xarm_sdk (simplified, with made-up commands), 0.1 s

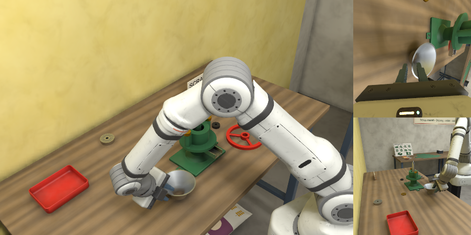R 360 -341 877, -59 -20 -78, -74 -27 62, 24. Base. Camera 644 321 1709, -35 -72 -60, -88 46 -3
arm.set_servo_cartesian([360.3, -341.0, 877.3, 141.6, 0.4, -70.4])
arm.set_gripper_position(186)
base.move(0.0, 0.0, 0.0)

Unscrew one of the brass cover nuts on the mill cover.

arm.set_servo_cartesian([373.8, -336.7, 896.1, 141.5, 0.4, -70.3])
base.move(0.1, 0.0, 0.0)
